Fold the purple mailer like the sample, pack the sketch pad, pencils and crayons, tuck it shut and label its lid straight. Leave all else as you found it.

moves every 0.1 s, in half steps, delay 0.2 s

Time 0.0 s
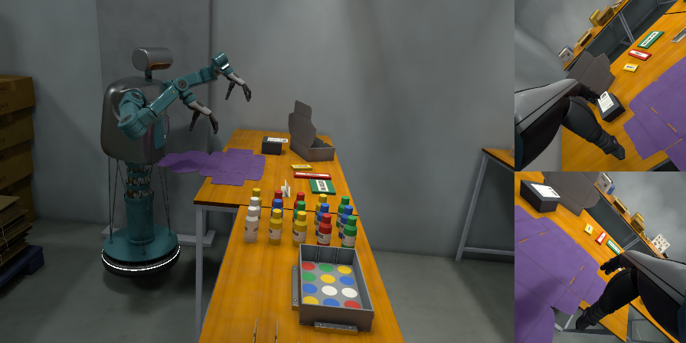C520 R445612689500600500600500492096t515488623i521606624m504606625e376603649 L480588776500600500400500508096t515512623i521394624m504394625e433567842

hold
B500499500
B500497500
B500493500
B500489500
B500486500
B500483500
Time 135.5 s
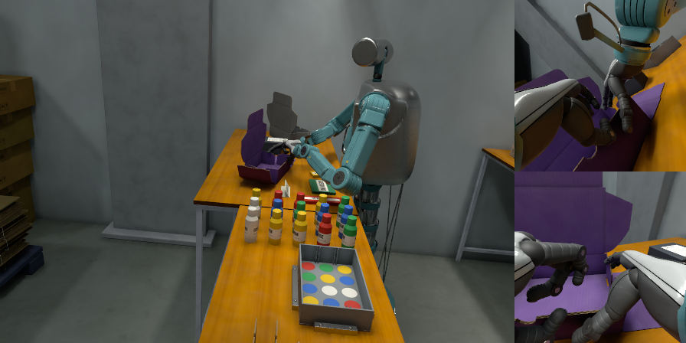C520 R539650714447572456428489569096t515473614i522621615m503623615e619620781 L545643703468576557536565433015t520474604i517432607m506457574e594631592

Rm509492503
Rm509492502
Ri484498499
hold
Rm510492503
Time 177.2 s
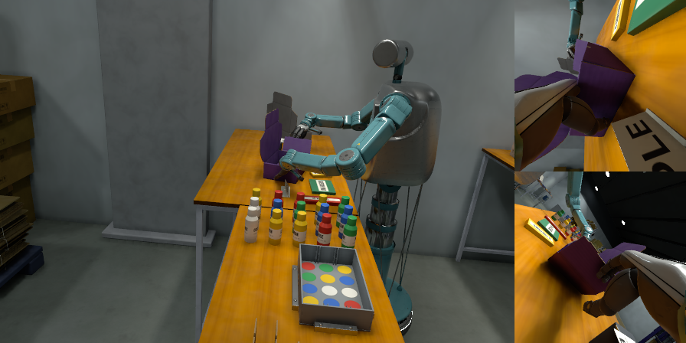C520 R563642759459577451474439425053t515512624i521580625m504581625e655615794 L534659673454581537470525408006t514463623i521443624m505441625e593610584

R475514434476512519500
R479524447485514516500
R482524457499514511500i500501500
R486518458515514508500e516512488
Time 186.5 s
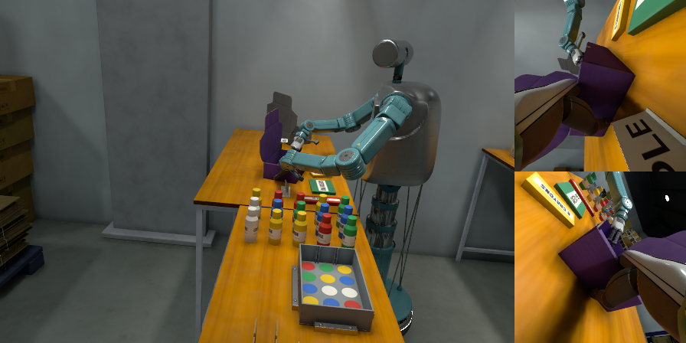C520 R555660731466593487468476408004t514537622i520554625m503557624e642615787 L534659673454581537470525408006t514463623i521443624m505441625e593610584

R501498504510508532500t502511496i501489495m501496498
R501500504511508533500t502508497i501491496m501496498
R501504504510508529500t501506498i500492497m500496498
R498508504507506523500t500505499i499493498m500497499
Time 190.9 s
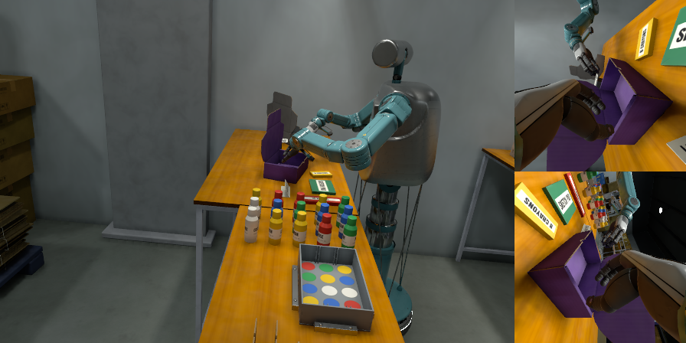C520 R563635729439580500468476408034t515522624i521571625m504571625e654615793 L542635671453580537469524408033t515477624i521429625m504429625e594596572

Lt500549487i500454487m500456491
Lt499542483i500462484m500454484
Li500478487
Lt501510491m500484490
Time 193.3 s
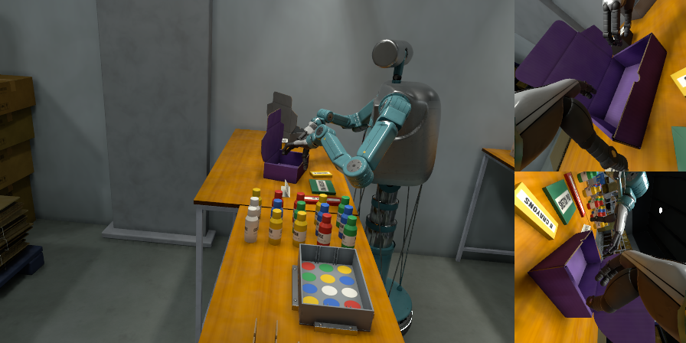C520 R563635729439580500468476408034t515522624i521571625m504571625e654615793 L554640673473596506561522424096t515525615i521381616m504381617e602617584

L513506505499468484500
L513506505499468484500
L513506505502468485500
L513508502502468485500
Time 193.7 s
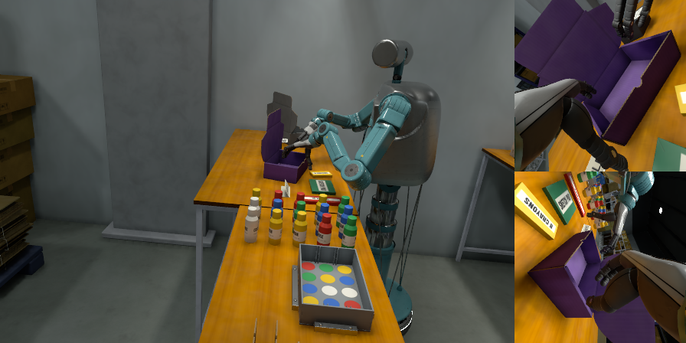C520 R563635729439580500468476408034t515522624i521571625m504571625e654615793 L557642674483599502580515442096t515525615i521381616m504381617e603624592

L513506502501466486500
L511506503501466486500
L510506505501476489500e498508531
L504504502500488494500
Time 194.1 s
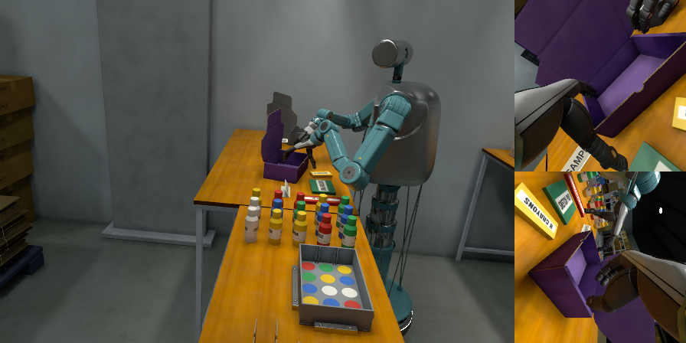C520 R563635729439580500468476408034t515522624i521571625m504571625e654615793 L560643675494600501593506464096t515525615i521381616m504381617e604628601

hold
hold
hold
B496499501
B484496504
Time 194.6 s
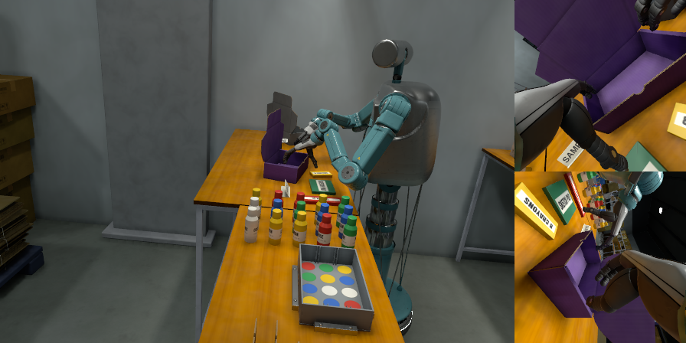C520 R563635729439580500468476408034t515522624i521571625m504571625e654615793 L561644675498600501596502472096t515525615i521381616m504381617e604629605

B470492508
B462490510
R506498500 B465491509
B477494506
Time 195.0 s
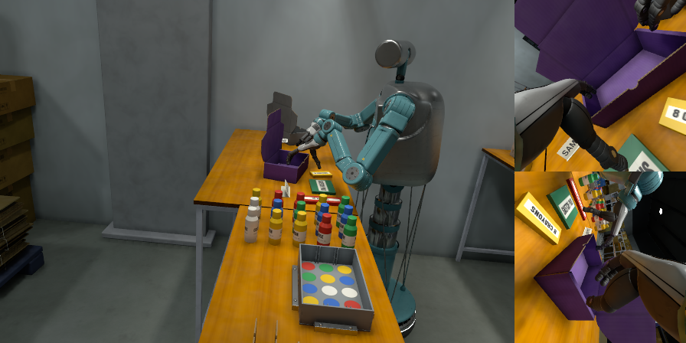C520 R568636727440580499469476408034t515522624i521571625m504571625e659615793 L567644674498600500596502473096t515525615i521381616m504381617e611629604

L494502500 B493497506
B501495517
B502490534
L501500501 B501485549
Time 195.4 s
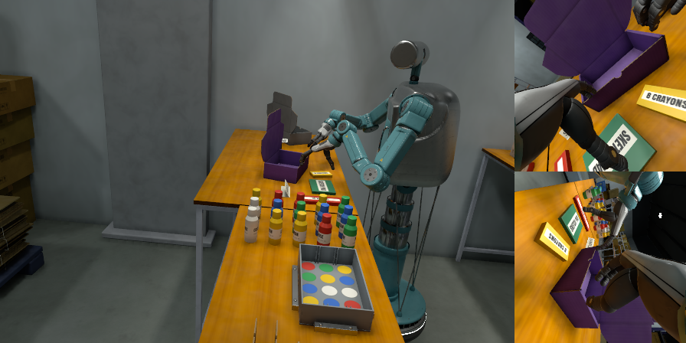C520 R579635725439579498472476407034t515522624i521571625m504571625e668615793 L579644671497600500597503475096t515525615i521381616m504381617e624629603

B500483555
B499483553
B499487542
B499493525
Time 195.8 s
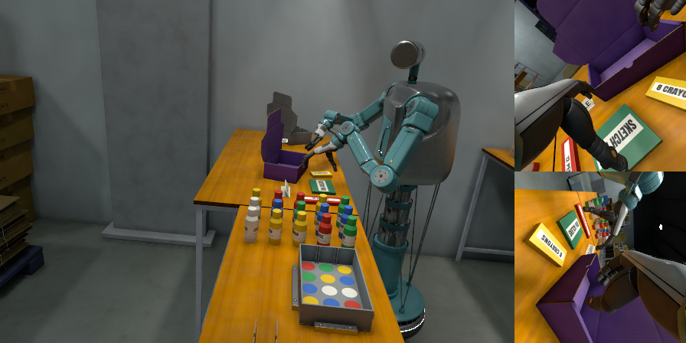C520 R574635716440580490484476404034t515522624i521571625m504571625e653615795 L582644663498600500599502488096t515525615i521381616m504381617e636629601

hold
hold
hold
hold
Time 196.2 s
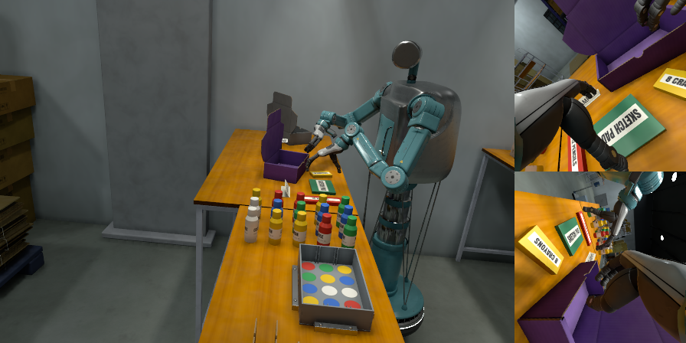C520 R573635710441580485493476403034t515522624i521571625m504571625e645615795 L584644657498600500600502497096t515525615i521381616m504381617e644629600

hold
hold
L501534499
L504566496
L504572496
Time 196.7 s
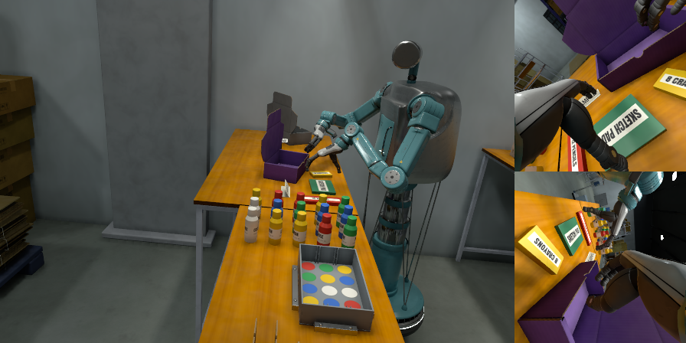C520 R573635710441580485492476403034t515522624i521571625m504571625e645615795 L584644657498600500600502496096t515525615i521381616m504381617e643629600

L503560497
L501544499
L501528499
L500514500
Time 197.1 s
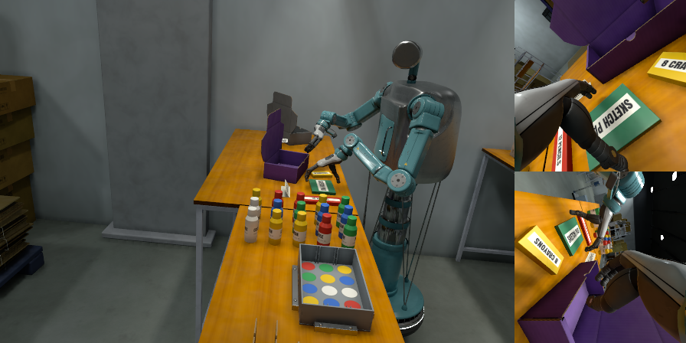C520 R573635710441580485492476403034t515522624i521571625m504571625e645615795 L585657657498600500600502496096t515525615i521381616m504381617e650631598

hold
hold
hold
hold
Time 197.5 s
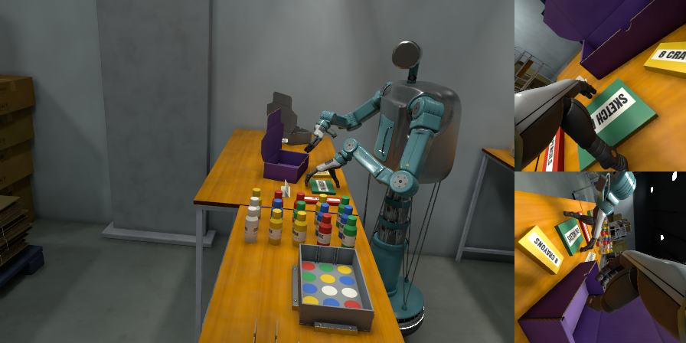C520 R573635710441580485492476403034t515522624i521571625m504571625e645615795 L585661657498600500600502496096t515525615i521381616m504381617e652632598

hold
L500498500
hold
L500498500
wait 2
Lt500499502i500502502m500502502
Lt500492505i500507505m500508505
Lt500488507i500512508m500512508
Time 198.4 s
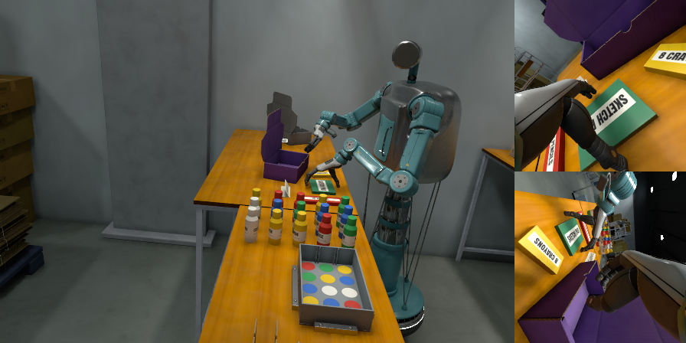C520 R573635710441580485492476403034t515522624i521571625m504571625e645615795 L585661657498600500600502496096t515525615i521381616m504381617e652632598

Li500513507m500512506
Lt500493503i500514505m500512503
Lt500491503i500511503m500511501
Lt500493502i500502501m500499500
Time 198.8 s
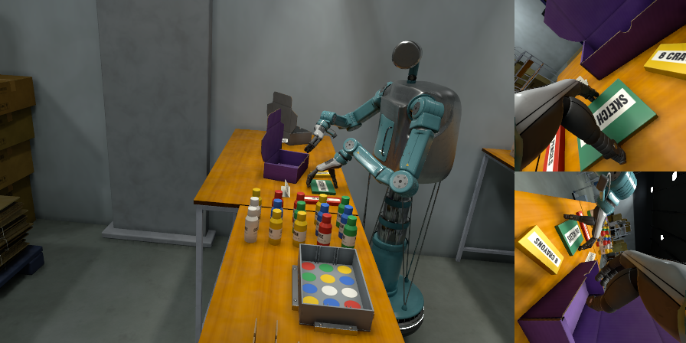C520 R573635710441580485492476403034t515522624i521571625m504571625e645615795 L585661657498600500600502496096t515515622i521391623m504392625e652632598

Lt500481505i500505502m500499501
Lt501471506i500511503m500503501
Lt501470505i499516504m500507501
Li499517504m500509501
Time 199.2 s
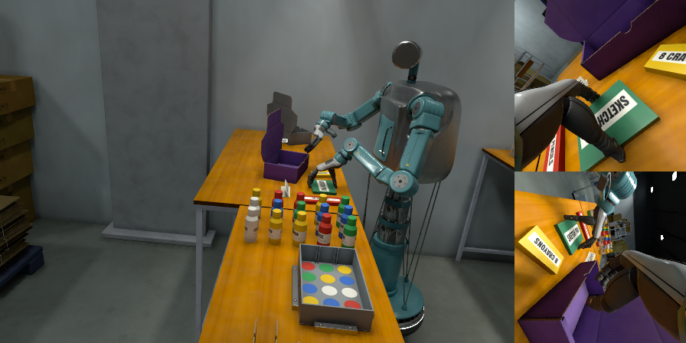C520 R573635710441580485492476403034t515522624i521571625m504571625e645615795 L585661657497600500600503496096t515514622i521396625m504396625e652632598

hold
hold
R491454505491500490500 L499476499
R484408512478502479500 L497446500
R481386515474502475500 L497416500e459488508
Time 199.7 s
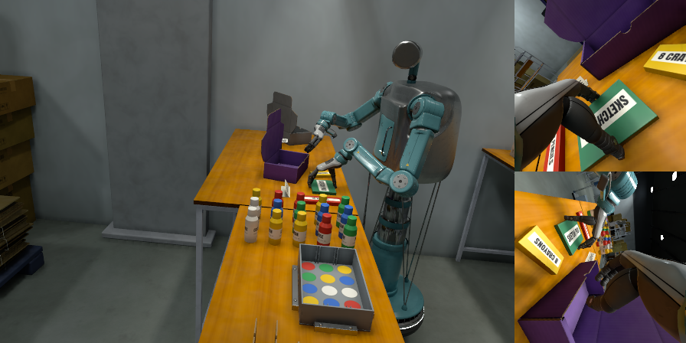C520 R573635710441580485492476403034t515522624i521571625m504571625e645615795 L585661657498600500600502496096t515512623i521395625m504396626e652632598

R481388515474502475500 L497402506e444484519
R480390513474500475500 L477412531500506500500e430482542
R480390513473500476500 L453436561500512500500
R481390515473502476500 L442450576499516499500
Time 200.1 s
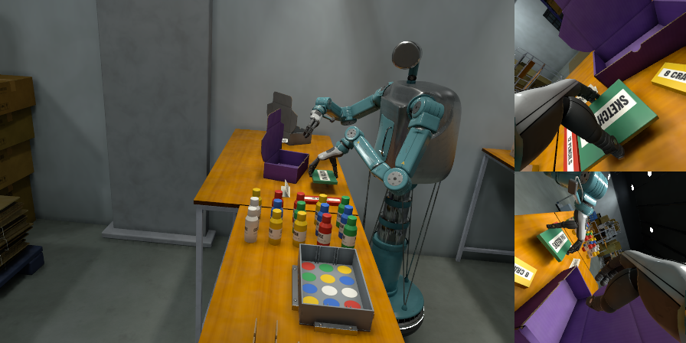C520 R570614712455585472486462409034t515522624i521571625m504571625e637606798 L585645657498600500600502496096t515511623i521395625m504396626e644630600

R482392513474502475500 L442452579500516500500
R482392513474502475500 L444460578501516501500e431458555
R482398513477502478500 L442474579501518501500e430442533
R488436508485500487500 L439496582500518500500e434434522
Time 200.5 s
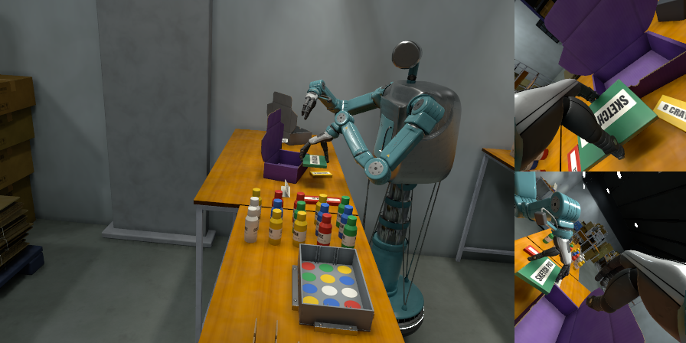C520 R566591714470585456477449417034t515522624i521571625m504571625e629599796 L574633672498600500599502486096t515511623i521395625m504396626e628625614

R496478501 L438516583501516499500e447444531
L437524582503516500500e465462548
L442522576501516501500
L464514549501512501500
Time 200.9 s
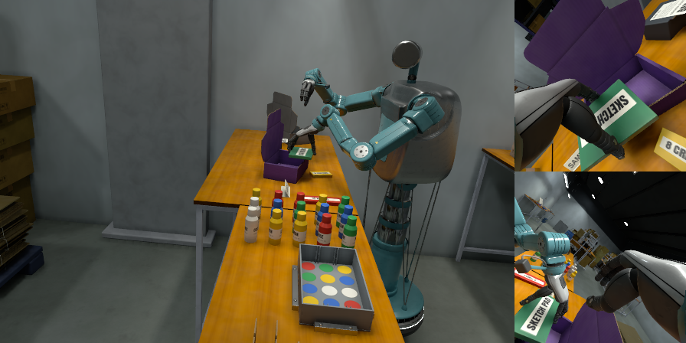C520 R564576716480582447470443423034t515522624i521571625m504571625e625593794 L561631689499600500596501474096t515511623i521395625m504396626e615612622

hold
hold
L500502497
L497508500
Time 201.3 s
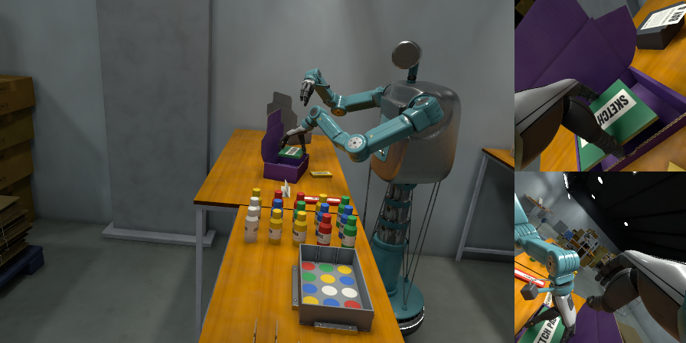C520 R564576716479582447471443424034t515522624i521571625m504571625e625593794 L553634700499600500594501466096t515511623i521395624m504396626e611608631

L486544505501498501500
L474582510
L480604508
L490604504
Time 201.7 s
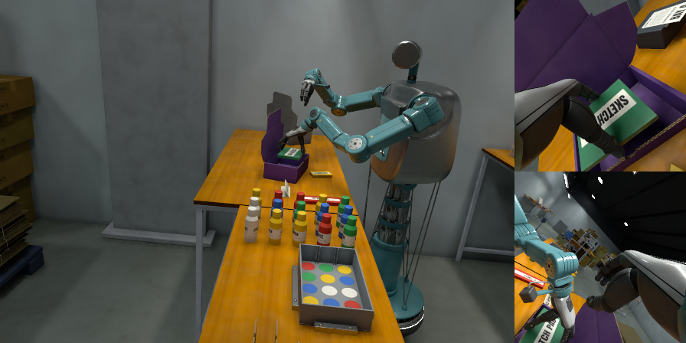C520 R564576716479582447471443424034t515522624i521571625m504571625e625593794 L552638700498600501594502466096t515511623i521395624m504396626e612609631

L499580501
L500546500
L500518500
hold
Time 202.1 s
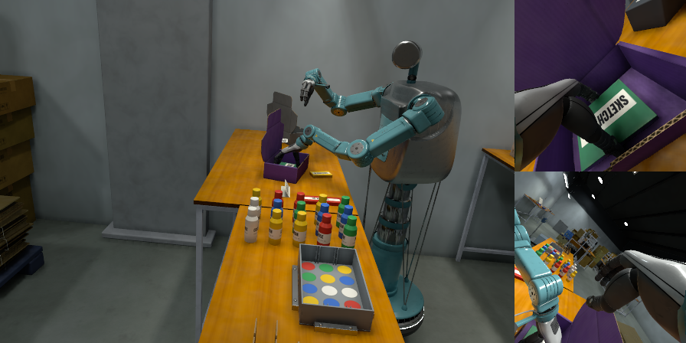C520 R564577716479582447471443423034t515522624i521571625m504571625e625593794 L549658701498600501594502466096t515511623i521395624m504396626e616614634

L500508500
hold
L500500500
hold
R499500501
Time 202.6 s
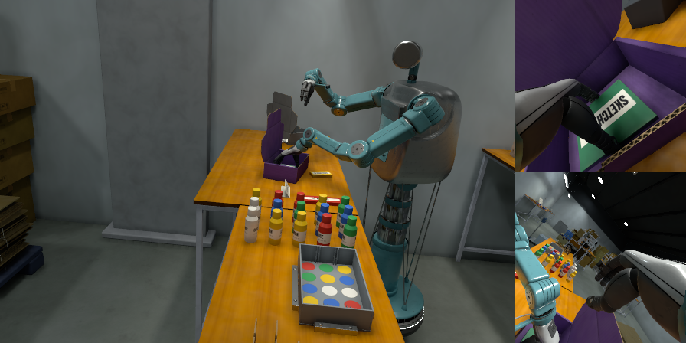C520 R564576716479582447471443423034t515522624i521571625m504571625e625593794 L549660701498600501594502466096t515512623i521395625m504396626e617615634

hold
hold
L500500500
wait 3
Lt501480504i500513503m500506500
L500504500t500493502i500504501m500502500
L501508499t500501500i500499500m500499500
Li500499500m500499500
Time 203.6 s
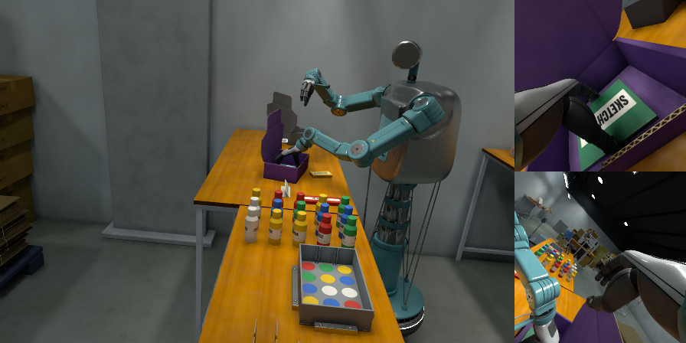C520 R564576716479582447471443423034t515522624i521571625m504571625e625593794 L549660701498600501594502466096t515512623i521395624m504395626e617615634

Lt500501499i500498499m500498499
Lt500503498i500499499m500498499
Li500496498m500497499
Li500494497m500498499
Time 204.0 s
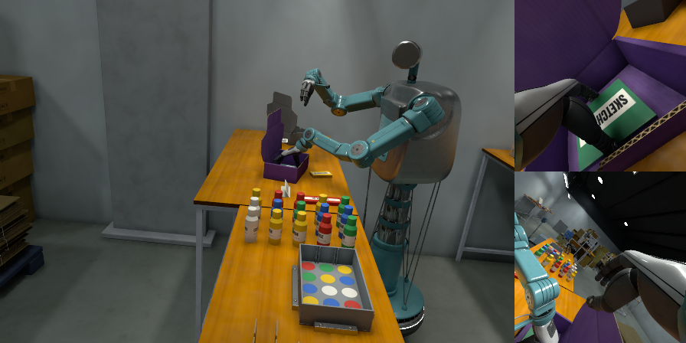C520 R564576716479582447471443423034t515522624i521571625m504571625e625593794 L549660701498600501594503466096t515514622i521393624m504393625e617615634

Li500494496
Lt500499500i500495496
hold
Lt501500500i500500498m500499499
